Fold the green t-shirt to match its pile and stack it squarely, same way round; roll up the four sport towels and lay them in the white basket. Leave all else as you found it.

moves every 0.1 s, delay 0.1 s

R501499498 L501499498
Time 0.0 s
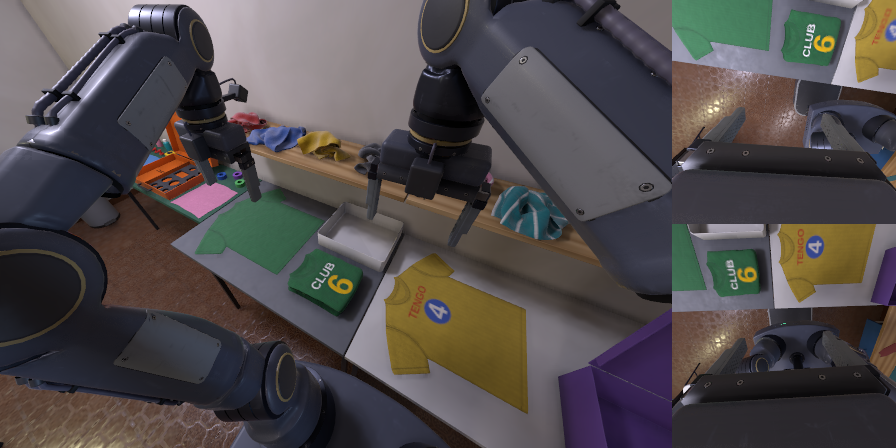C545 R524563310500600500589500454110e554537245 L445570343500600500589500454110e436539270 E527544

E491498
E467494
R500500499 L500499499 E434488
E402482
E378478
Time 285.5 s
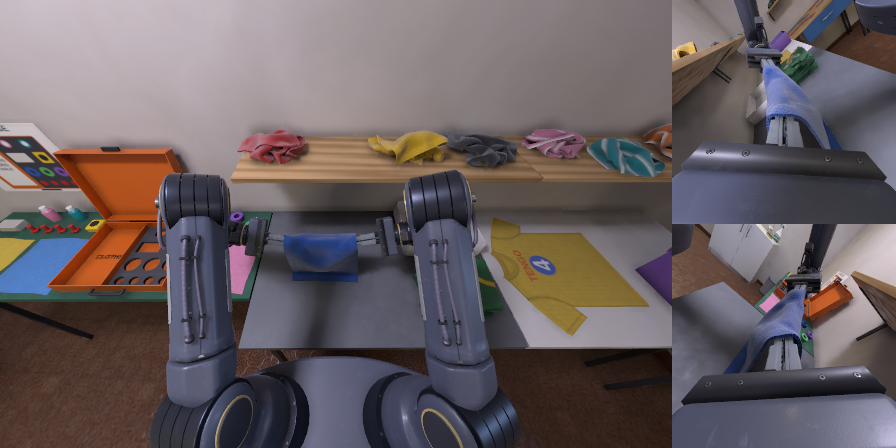C548 R509641357403523501483427566002e537565317 L463641357597523500483573433003e439567319 E500548

R501480511505499511500e524503504 L498480511505501489500e476504498
R501485508504499508500e517503502 L498485508504500492500e480504498
R501492503502500504500 L499491504502500496500e488503499
hold
R502498499
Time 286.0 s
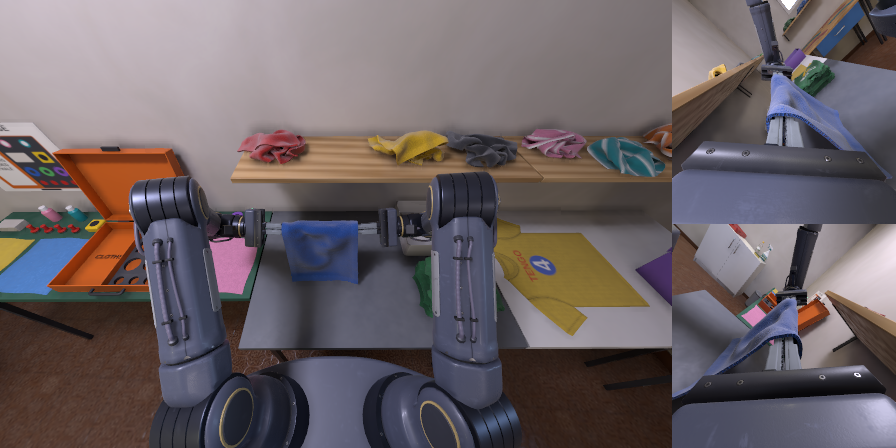C548 R509633362400509500493421561002e547566318 L462633362600509500493579439003e428568318 E500548

hold
hold
hold
hold
hold
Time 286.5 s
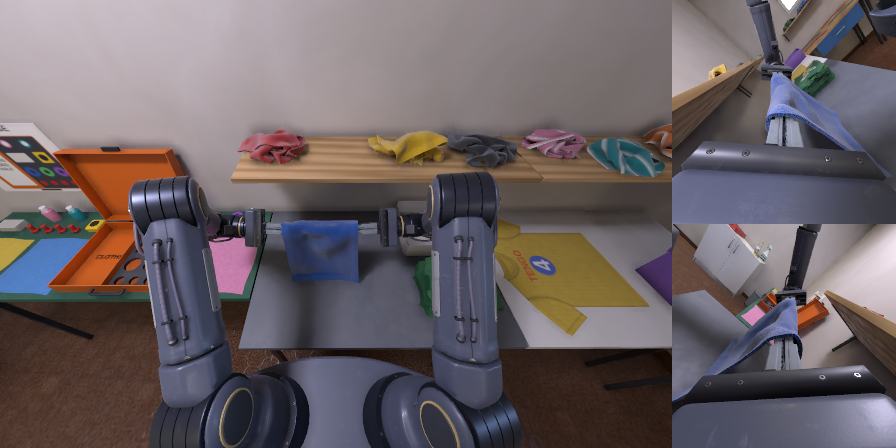C548 R509633362400509500493421561002e547566318 L462634362600509500493579439003e428568318 E500548

hold
hold
hold
hold
hold
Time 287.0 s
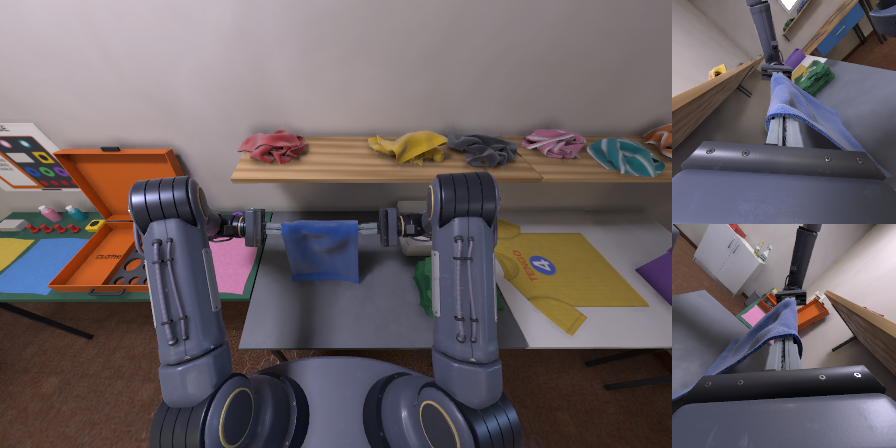C548 R509633362400509500493421561002e547566318 L462633362600509500493579439003e428568318 E500548

hold
L499499499
R500498501500500501500 L499498501501500499500
R500497503501500501500 L499497503
R500496506501500502500 L499496506501500498500
R501495508501500503500e508504503 L499494507501500498500
R501494509502500503500e511504503 L500494508501500497500
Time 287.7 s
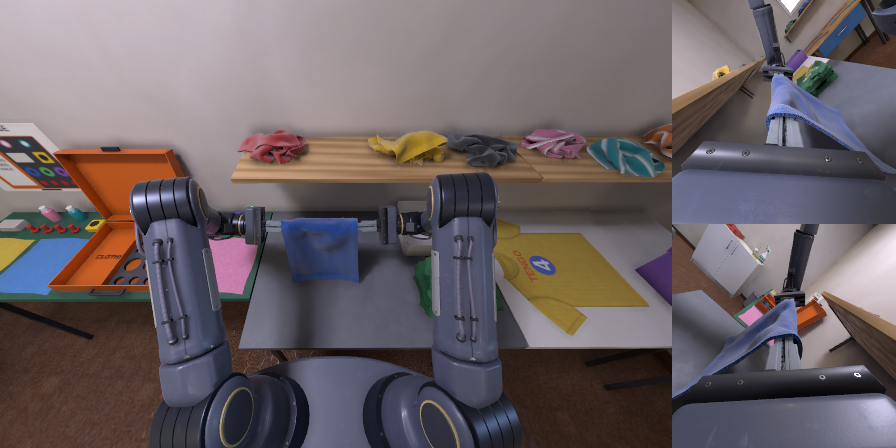C548 R509632364400506500495421561002e549567319 L462632364600507500494580440003e427569319 E500548

R501494509e510504502 L500494508502500497500e493505502
R500495507501500502500 L499495507e490505500
R500496504 L498496505501499499500e492503499
R501498502 L500497502e496502500
hold
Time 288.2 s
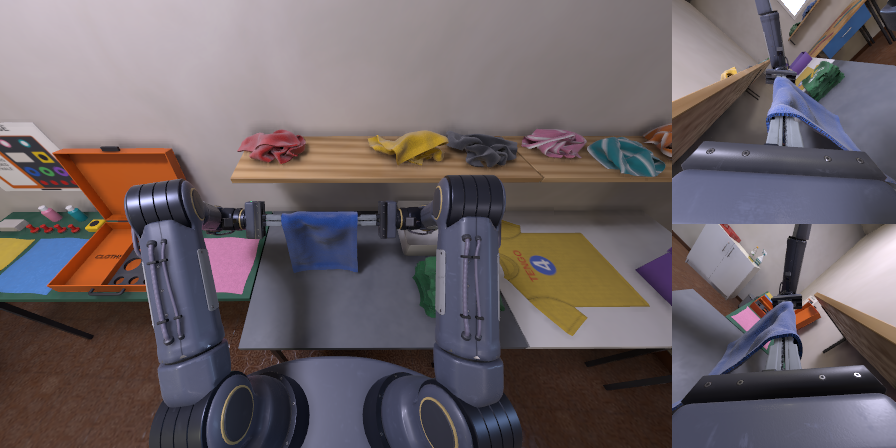C548 R509630368400504500497419559002e552568319 L462630368600504500497581441003e424570318 E500548

R501499499
hold
hold
hold
hold
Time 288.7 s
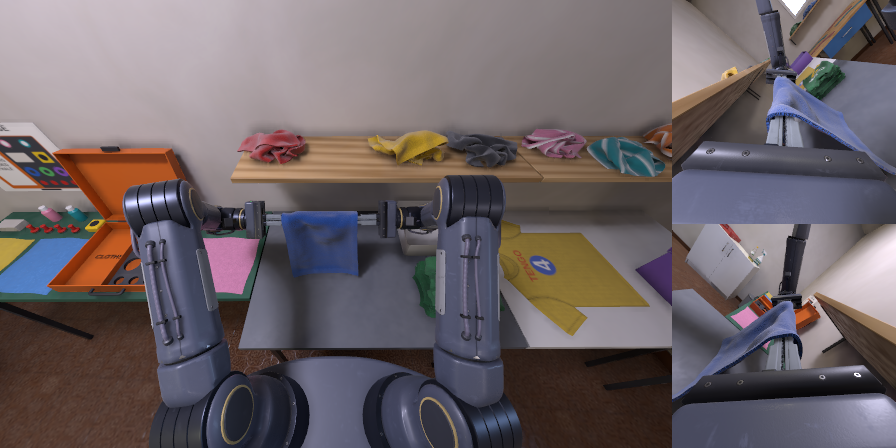C548 R509630368400504500497419559002e552568319 L462630368600504500497581441003e424570318 E500548

hold
hold
hold
hold
hold
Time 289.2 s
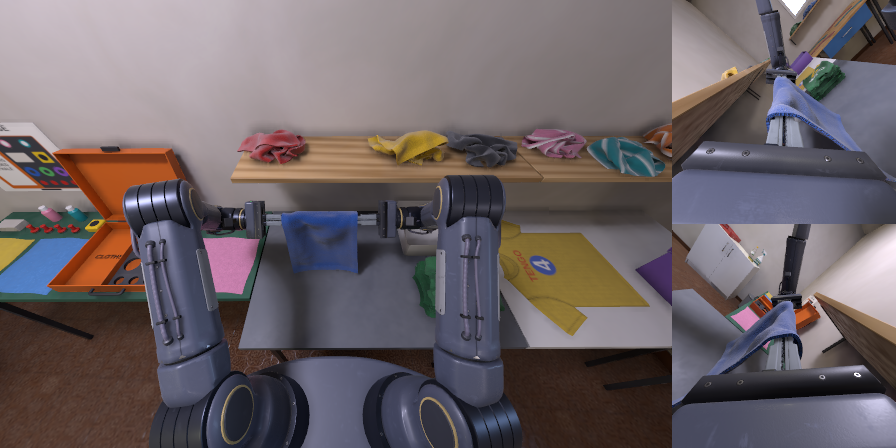C548 R509630368400504500497419559002e552568319 L462630368600504500497581441003e424570318 E500548

hold
hold
hold
hold
hold
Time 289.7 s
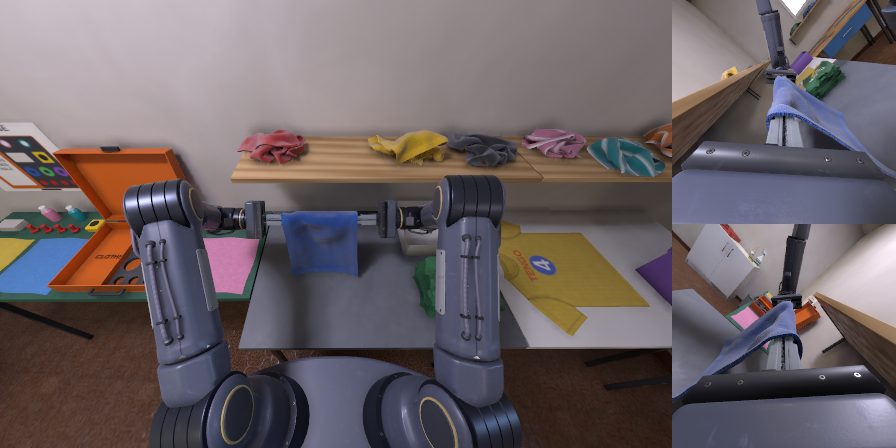C548 R509630368400504500497419559002e552568319 L462630368600504500497581441003e424570318 E500548

hold
hold
hold
hold
hold
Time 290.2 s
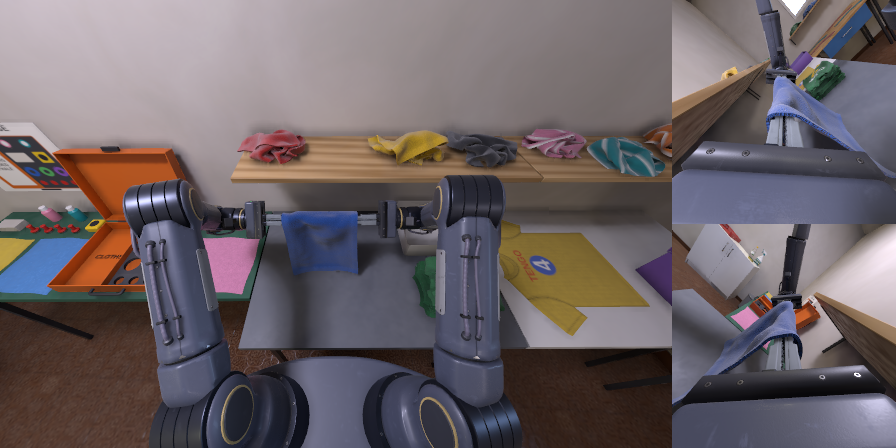C548 R509630368400504500497419559002e552568319 L462630368600504500497581441003e424570318 E500548

hold
hold
hold
hold
hold
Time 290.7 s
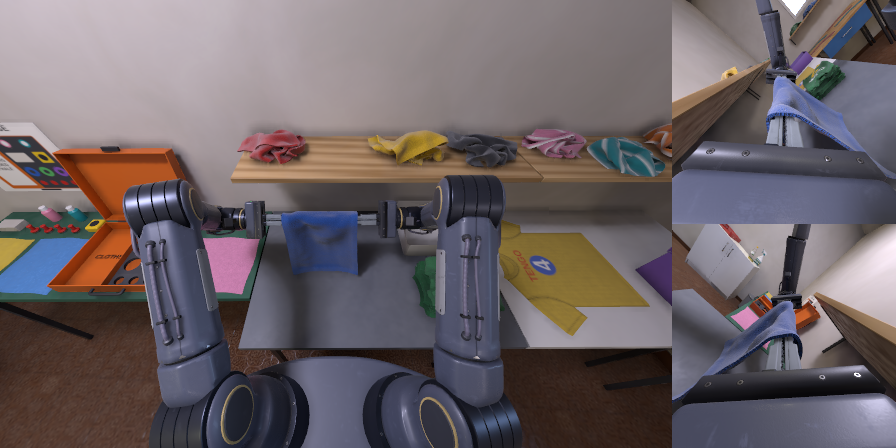C548 R509630368400504500497419559002e552568319 L462630368600504500497581441003e424570318 E500548

hold
hold
hold
hold
hold
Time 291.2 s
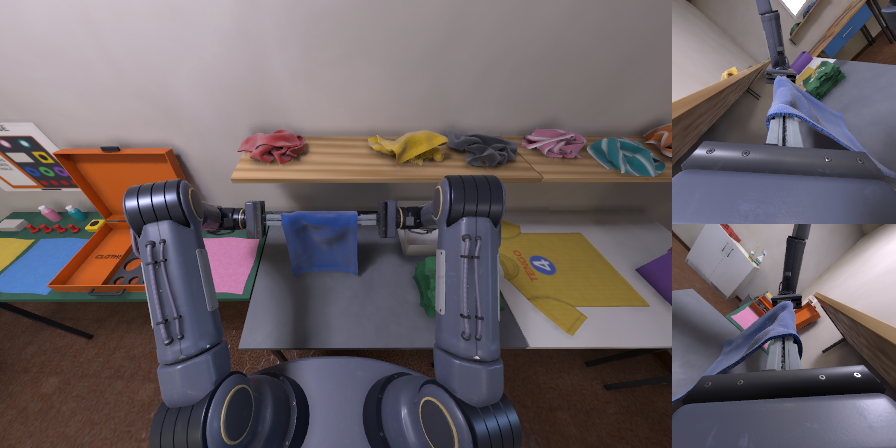C548 R509630368400504500497419559002e552568319 L462630368600504500497581441003e424570318 E500548

hold
R501510460500501496500 L501510461500501503500
R502523424499501492500e498474479 L503522425498501508500
R503537419496501489500e494484487 L504536420495500512500
R503553432492501485500e490500500 L503553432492500515500
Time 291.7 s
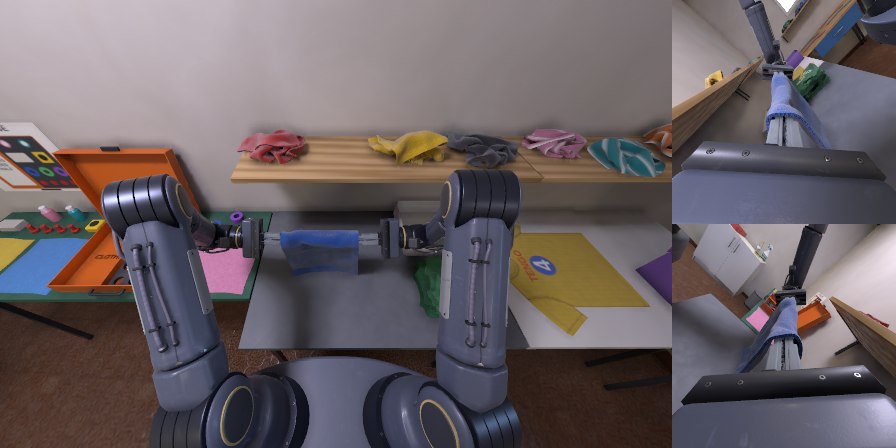C548 R509639345401513502491422562002e551561314 L463639346599514500490578438003e424562313 E500548

R502561447487502481500e485508508 L503562446487498518500
R501559456483504480500e481511510 L502560455484496521500
R500556458482506480500e477513511 L503556458482494521500
R501552461482507481500e477516511 L503551461481492519500
R501546465483508484500e479519513 L502546464483492516500
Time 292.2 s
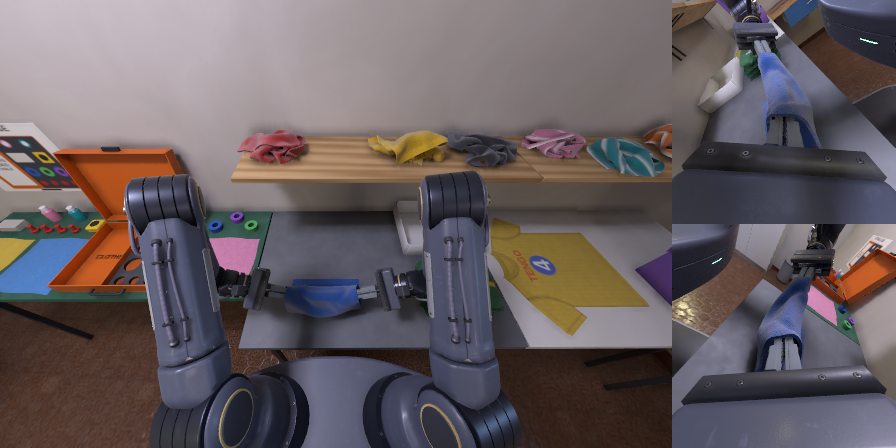C548 R509670320411546501475450583002e541567319 L465670321589546500474550417003e430567318 E500548

R501542467485508487500e482524515 L502542466485492514500
R500535472489507490500 L502535472489493510500
R500529476491506493500 L502529477492495506500
R501519484495504496500 L501519484494497504500
R501511490497502498500 L500510489497498503500
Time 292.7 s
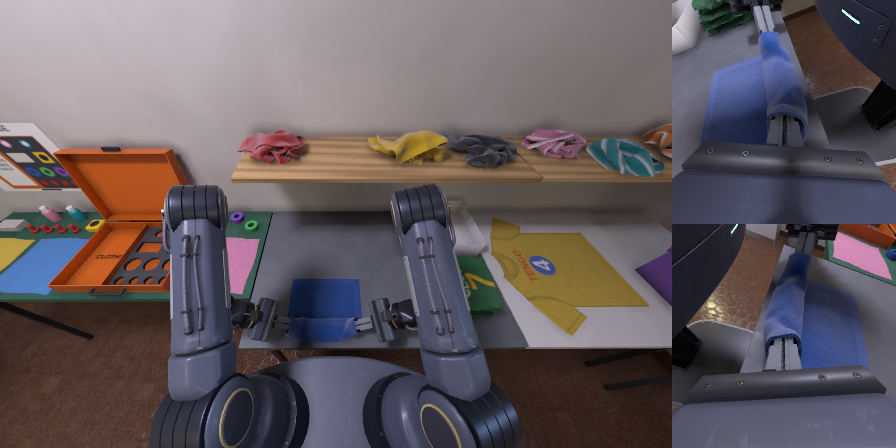C548 R509687307420560501479471593002e536578326 L465688307580560499477530407003e432577325 E500548

R501505494 L500505494499499502500
R500501498500500499500
hold
hold
R501500498497502500500 L500499499497498500500
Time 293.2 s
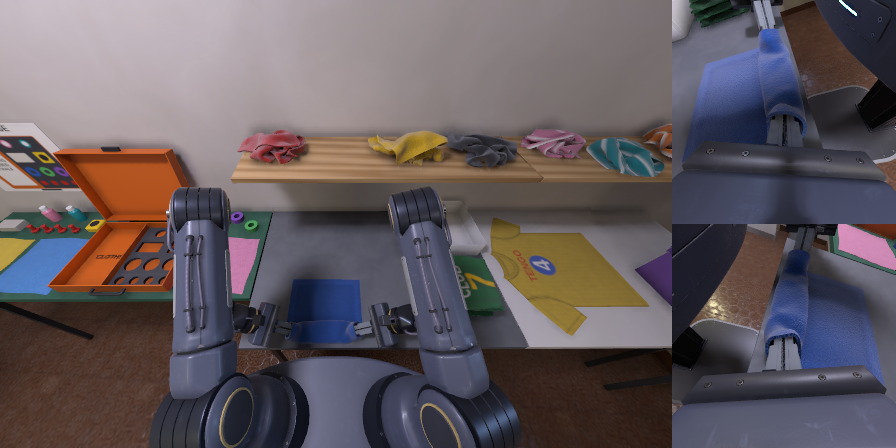C548 R509689305421561501480472594002e535581327 L465690306579561499478527406003e432579327 E500548

R501500498494504500500 L501499498494495500500
R501500497491507500500 L501500497492493500500
R501500497489508500500 L500500496490492500500e505503502
R501500497488509500500 L500500496488491500500
R502501497488509499500e499501501 L501500497488490500500
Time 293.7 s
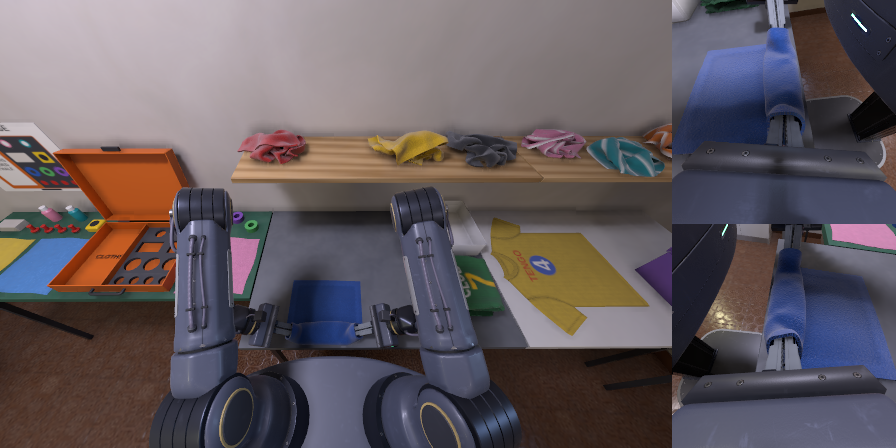C548 R509689304421561500492489599002e537581327 L466690304579561500490512401003e433580327 E500548

R502501496488509499500 L501500497488490500500
R501501496489509499500 L500500497488491501500
R501501497490507500500 L500500497490493501500
R501500497493505500500 L500500497493495500500
L500500498496497500500
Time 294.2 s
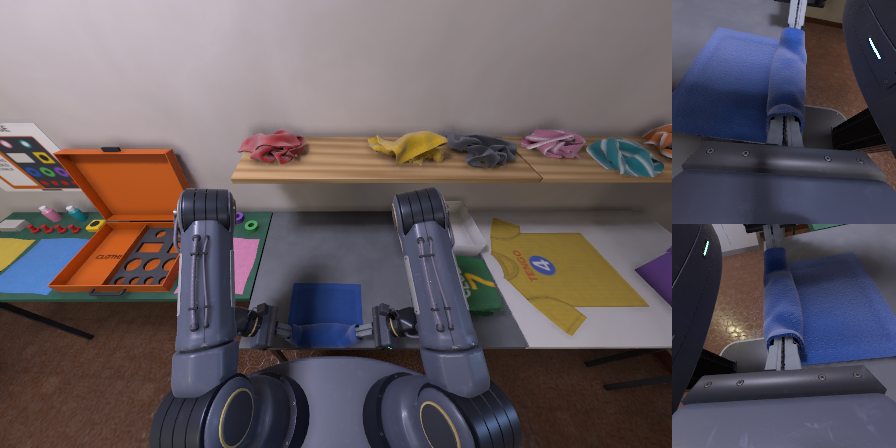C548 R510690303421561500506507600002e538583328 L466690303579561500505493400003e434581328 E500548

R500500499499501499500
L500499499
hold
R501500498500500500510 L500500499500500500510
R501500498500500500507 L500500499500500500507
R500500499
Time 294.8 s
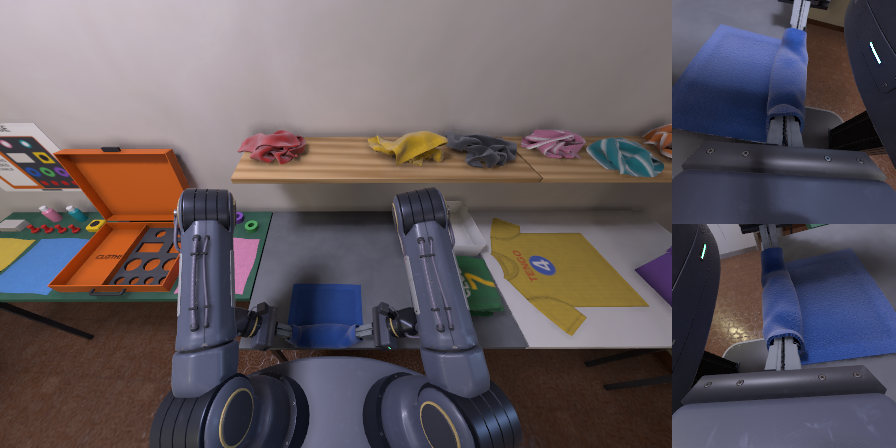C548 R510690303421562501507508599002e538582328 L466690303579561500506492401003e434581328 E500548

hold
hold
hold
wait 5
R499499500
hold
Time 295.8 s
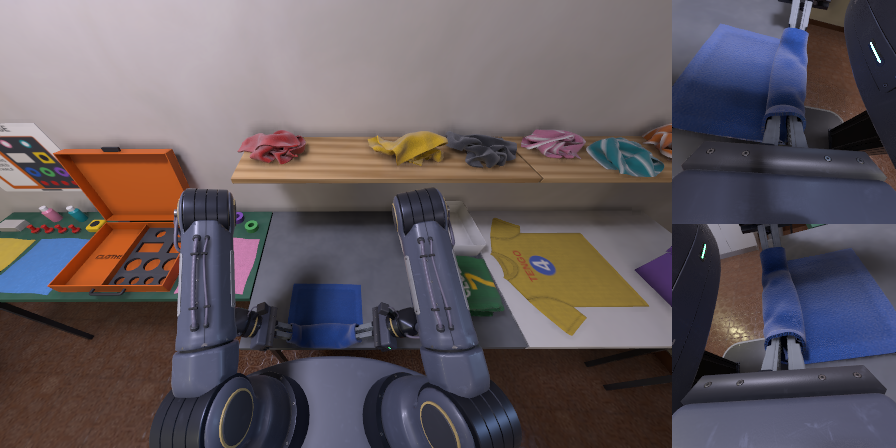C548 R510690303421562500507509599009e537582328 L466690303579561500506491401010e434581328 E500548

R500500499
hold
hold
R503499499 L497499499
R507499499 L493499499
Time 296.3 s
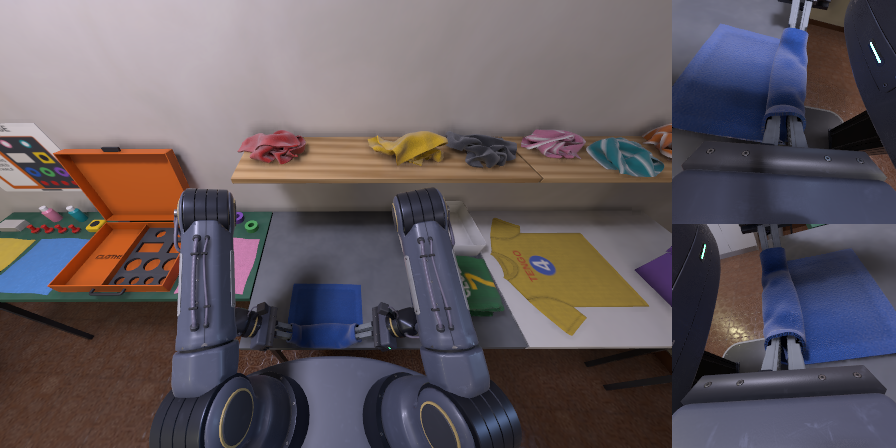C548 R510690303421562500507509599009e538582328 L466690303579561500506491401010e434581328 E500548

R512498500e506501500 L489498499
R516498501e508501500 L486498499
R516498500e511500500 L484498499
R516498500e511501501 L484497498501500500500
R516498500e510501501 L484497498
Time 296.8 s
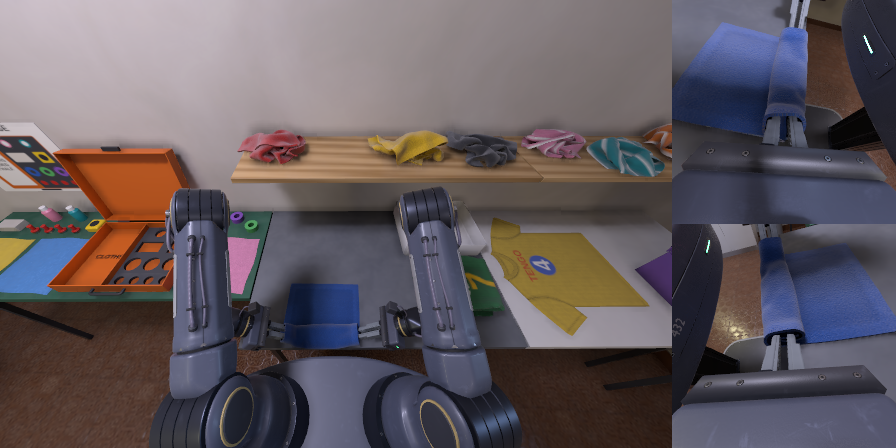C548 R517689303421562500507509599009e543582328 L459689303579561500506492401010e429580327 E500548

R516498499500499501500e510501501 L485498499
R513498499 L488499499
R509498500 L492498498
R505499500 L496499499
hold
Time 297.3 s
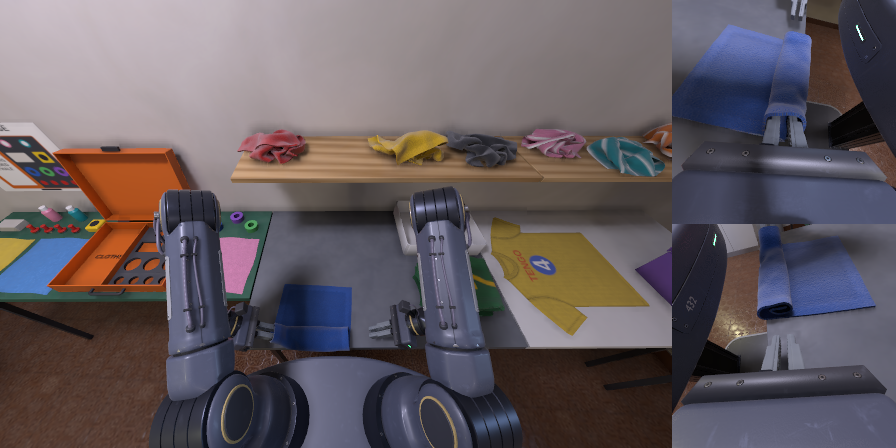C548 R523688303421561500506509599009e546582328 L453688303579561500506492401010e426580326 E500548

R500500499 L500500499
hold
L500500499500500501497
L498501498500500501509
L495503497500500500507
L492505496
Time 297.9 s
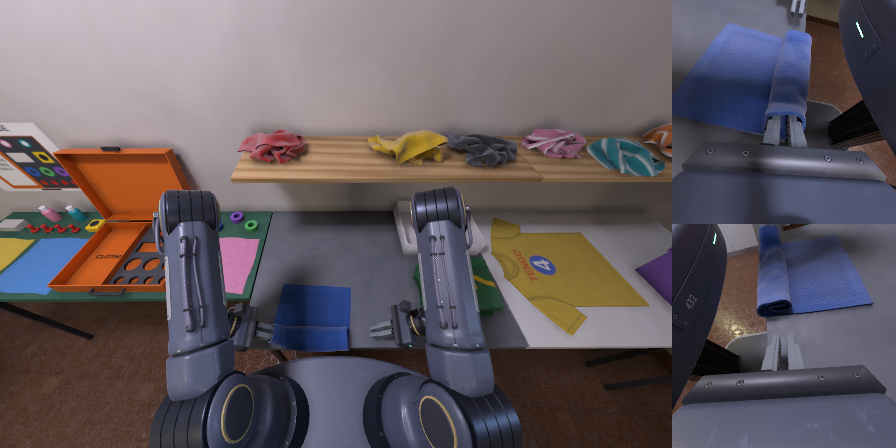C548 R524688303421561500506509599009e547582328 L451689302579562500506492401008e426581326 E500548

L489506496500501500500
L488504497
L488502498500500500497
L487501499
L486501499500500501505
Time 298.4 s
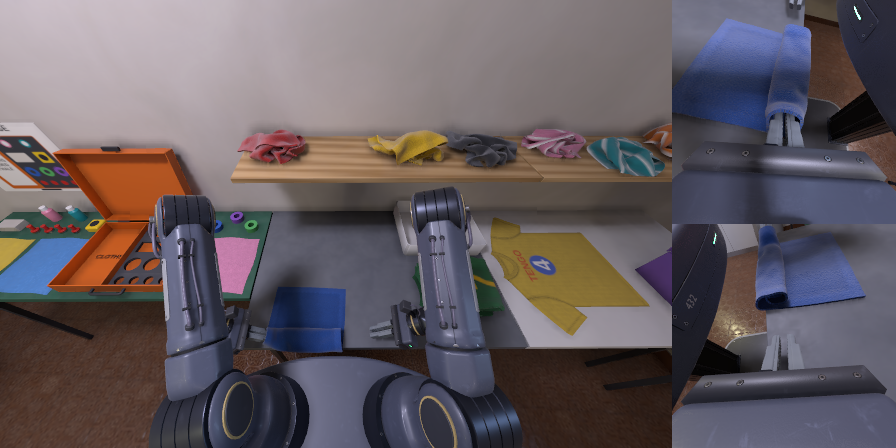C548 R524688303421561500506509599009e547582328 L445691301579561500506492400004e421584326 E500548

L485501499500500501500
L486501499
L489500499500500500497
L491500499
hold
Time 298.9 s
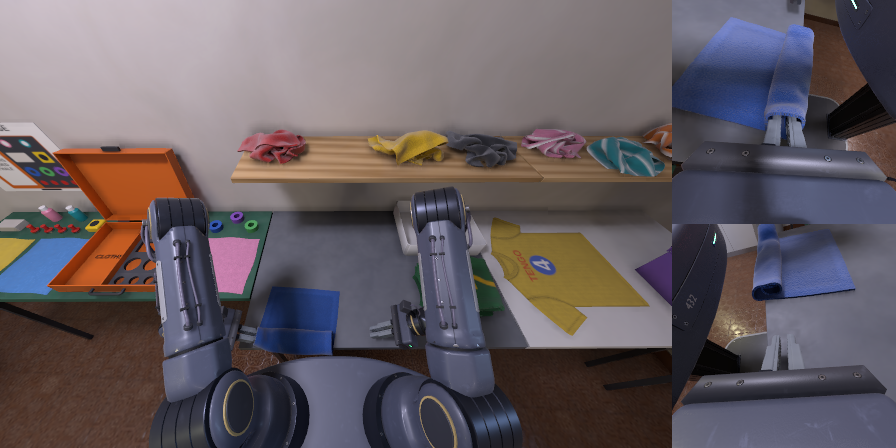C548 R524688303421561500506509599009e547582328 L439691301579561499506492400008e418585326 E500548

hold
L500500499500500501504
hold
hold
L500500499500500500500
